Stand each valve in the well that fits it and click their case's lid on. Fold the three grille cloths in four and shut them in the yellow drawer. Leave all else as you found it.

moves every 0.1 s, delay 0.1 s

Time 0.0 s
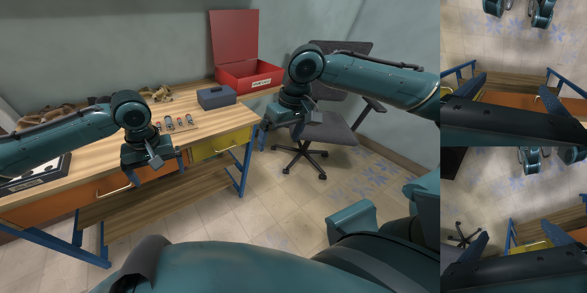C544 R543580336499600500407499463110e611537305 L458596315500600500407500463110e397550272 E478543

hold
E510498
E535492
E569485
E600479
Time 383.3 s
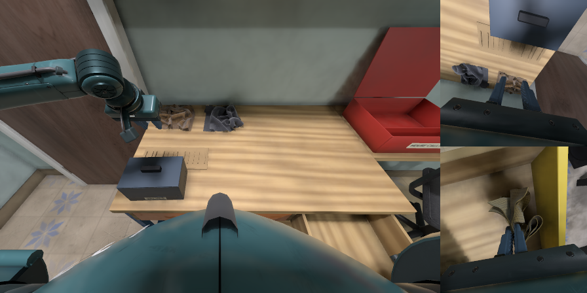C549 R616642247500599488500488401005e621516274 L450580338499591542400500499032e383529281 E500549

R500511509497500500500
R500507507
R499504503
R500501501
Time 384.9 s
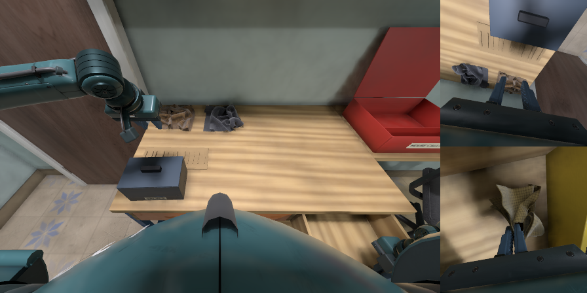C549 R616650254493597478502478402005e620523279 L450580338499591542400500499032e383529281 E500549

R500512510495499504500e516511479
R502513512496499503500e519513473
R502512513498500501500e520514468
R499510512e521518460
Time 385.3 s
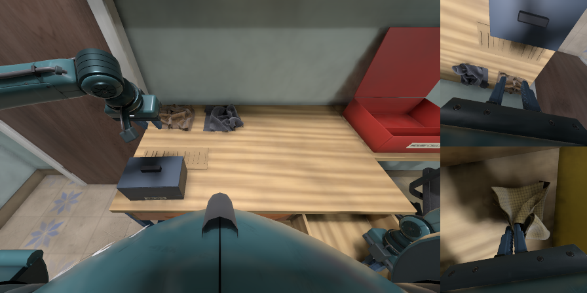C549 R614654261488595472504473404005e627527270 L449579340499591542400500498032e382528282 E500549

R499508509500500500500e520521454
R501505507e516519456
R503502505501500499500e508512473
hold
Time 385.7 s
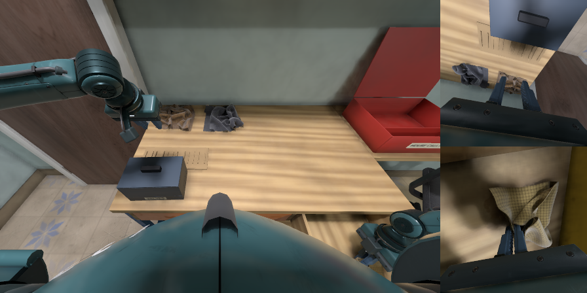C549 R616657262489596473503473404005e634535251 L450580338499591542400500499032e383529281 E500549

hold
hold
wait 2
R500500500500500500507
hold
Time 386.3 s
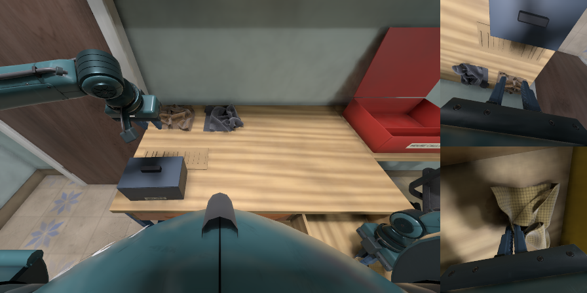C549 R616658262489596473503473404006e634535251 L450580338499591542400500499032e383529281 E500549

hold
hold
hold
hold
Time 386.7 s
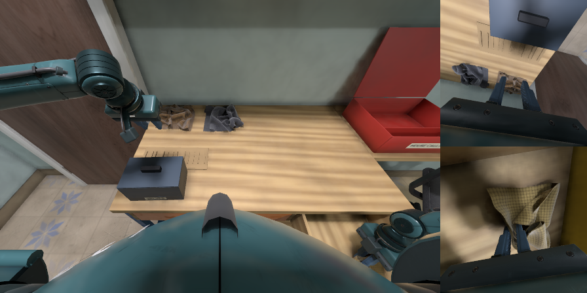C549 R616658262489596473503473404012e634535251 L450580338499591542400500499032e383529281 E500549

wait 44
R500500500500500500506
hold
hold
hold
hold
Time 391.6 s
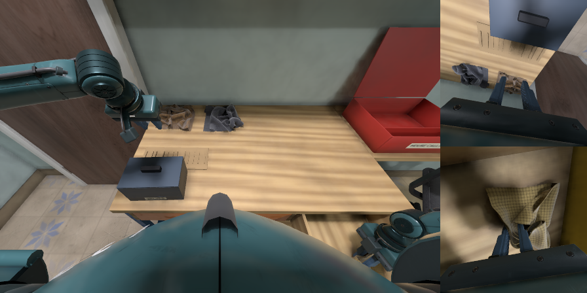C549 R616658262489596473503473404018e634535251 L450580338499591542400500499032e383529281 E500549

hold
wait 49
R500499504502500500500e501501493
R499497509506500501500e502501484
R498494515510501501500
